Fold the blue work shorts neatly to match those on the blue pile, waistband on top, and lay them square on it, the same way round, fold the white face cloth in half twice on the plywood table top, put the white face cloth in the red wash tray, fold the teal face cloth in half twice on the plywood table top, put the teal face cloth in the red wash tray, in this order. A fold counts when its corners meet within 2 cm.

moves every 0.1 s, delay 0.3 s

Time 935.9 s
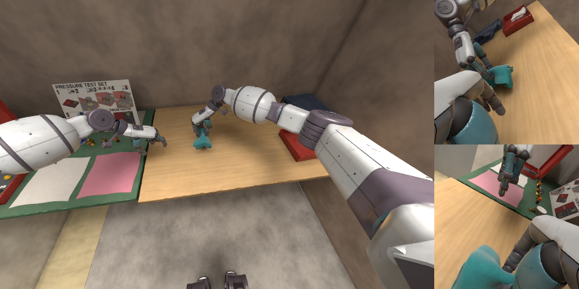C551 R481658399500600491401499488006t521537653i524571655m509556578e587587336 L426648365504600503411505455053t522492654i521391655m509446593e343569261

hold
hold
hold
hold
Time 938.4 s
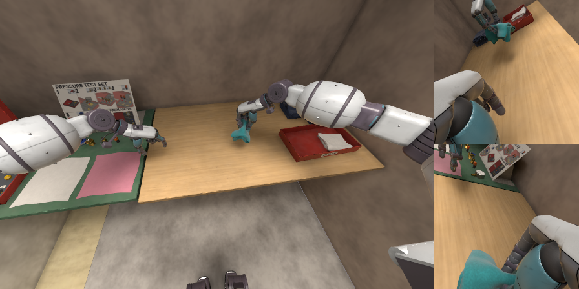C551 R540639396497600496416499555005t517537653i524570655m509556578e642571308 L426649365504600503411505455053t522492654i521391655m509446593e343569261

R538498498501512499500
R538500497500511500500
R537500497500511500500
R538500498500511499500
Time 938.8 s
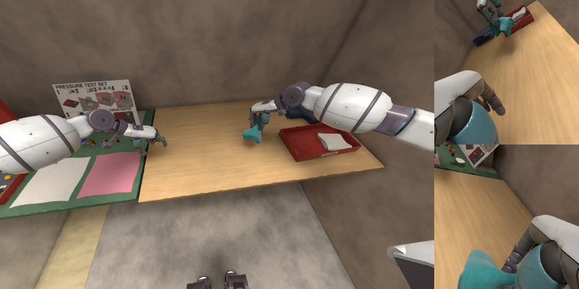C551 R556639395497600497427500568005t516538652i524570654m509556578e651567298 L426649365504600503411505455053t522492654i521391655m509446593e343569261

R538499498500511499500
R538501498500510499500i502487496
R538501498501510499500e512490481
R538501499501510499500e512489481
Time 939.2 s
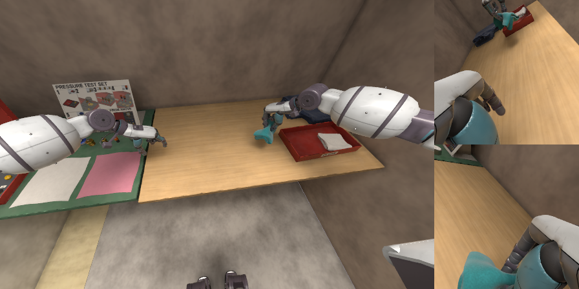C551 R573639394497600498438500579005t516538652i524569654m509556578e658564289 L426649365504600503411505455053t522492654i521391655m509446593e343569261

R539500498500510499500t507515497i502487496e511490481
R539502498500510499500
R539501499501510499500i502487495
R538502498500510500500t507517496i502486495
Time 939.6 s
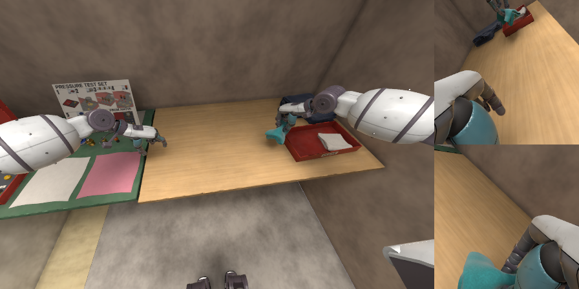C551 R589639393498600499451500587004t515537652i525569655m509556578e664560280 L426648365504600503411505455053t522492654i521391655m509446593e343569260

R539502498500510499500
R538502499500510499500
R536503499500510499500
R534503498501510499500
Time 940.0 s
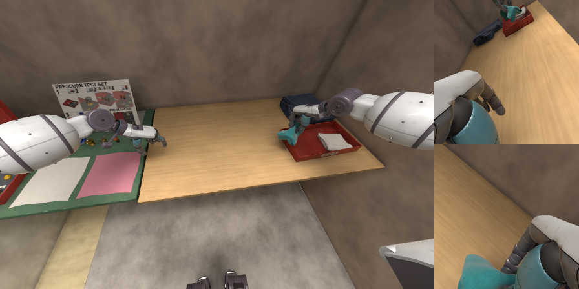C551 R606639393498600499464500593004t514538653i525568655m509556578e668557272 L426648365504600503411505455053t522492654i521391655m509446593e343569260

R534503498501510499500
R532506499500509499500
R530511499500508499500
R526517499500506500500
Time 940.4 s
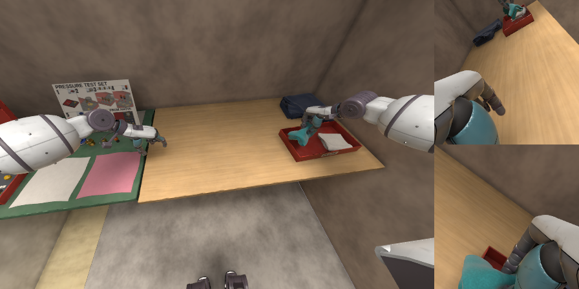C551 R621640392500600500477500597004t514538653i525568655m509556578e670555266 L426648365504600503411505455053t522492654i521391655m509446593e343569260

R523521499500505500500
R517520499
R511514500501502500500
R506507500
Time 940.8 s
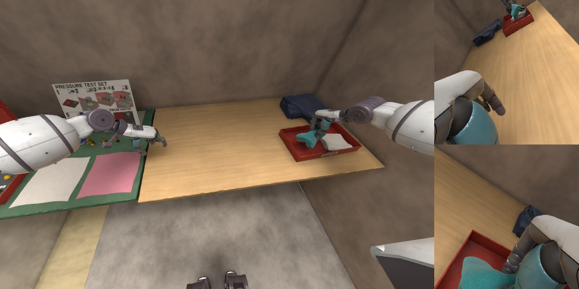C551 R633646391500600500488500599004t513538652i525568655m509556578e671554263 L426648365504600503411505455053t522492654i521391655m509446593e343569260

R502503500500501499500
R500500500
hold
hold
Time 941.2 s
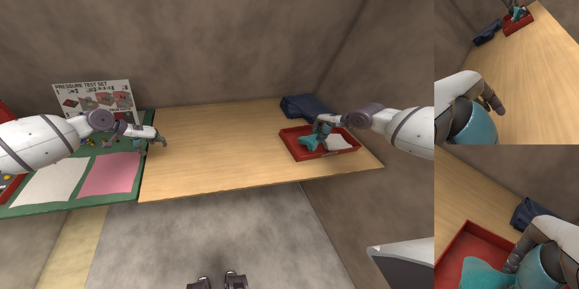C551 R638651391500600500490500599003t513538652i525567655m509556578e671555263 L426648365504600503411504455053t522492654i521391655m509446593e343569260

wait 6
R500500500500501501500
R500501500500502501500
R500502501500503500500
R500503502500503500500
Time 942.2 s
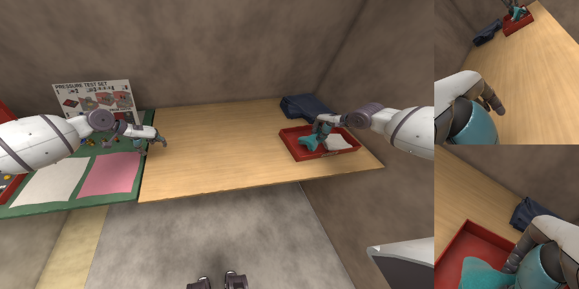C551 R638651391500600500490500600003t513538652i525567655m509556578e671555263 L426648365504600503411504455053t522492654i521391655m509446593e343569260

R500503503500503500500
R500503503500504500500
R500504502500504500500
R500504502500504500500
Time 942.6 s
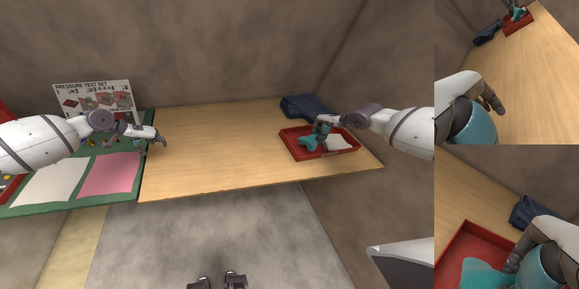C551 R638652392500600500493500600003t513538652i525567655m509556578e671556264 L426648365504600503411504455053t522492654i521391655m509446593e343569260

R500504503500504500500
R500504504500504499500e498500505
R499505503500505499500
R499504504500505500500
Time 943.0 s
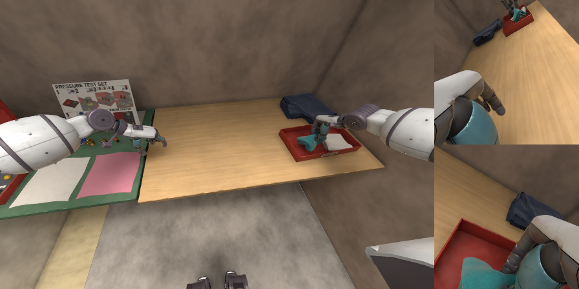C551 R638654393499600500499500600003t513538652i525567655m509556578e670557265 L426648365504600503411504455053t522492654i521391655m509446593e343569260

R500506502500504500500
R500505503500504500500
R500505503500504500500
R500505504500504500500
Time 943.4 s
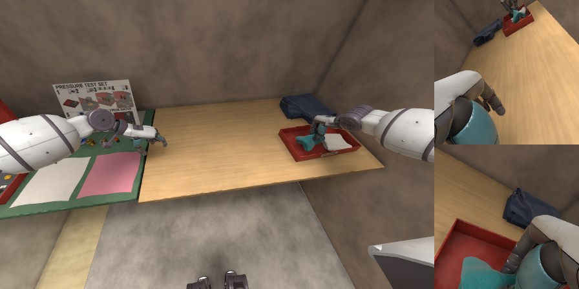C551 R637656394500600500505500600003t513538652i525567655m509556578e669558267 L426649365504600503411504455053t522492654i521391655m509446593e343569261

R500504504500503500500
R499504504500503500500
R499504503500503499500
R500504503501503499500
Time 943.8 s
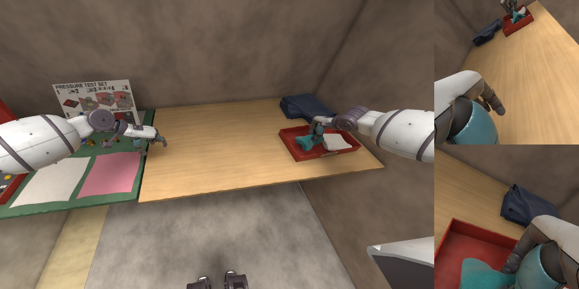C551 R637658396499600500511500599003t513538652i525567655m509556578e669559269 L426649365504600503411504455053t522492654i521391655m509446593e343569261

R500504504501503500500
R500505504500503500500
R499505503500503500500
R499505503500503500500
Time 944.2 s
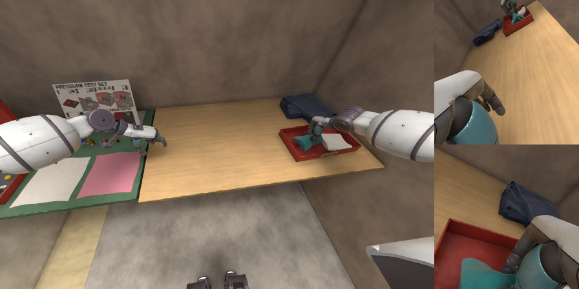C551 R637660397500600500515500599003t513538652i525567655m509556578e668561270 L426649365504600503411504455053t522492654i521391655m509446593e343569261

R500504503500503500500
R500505503
R500505503
R499505503
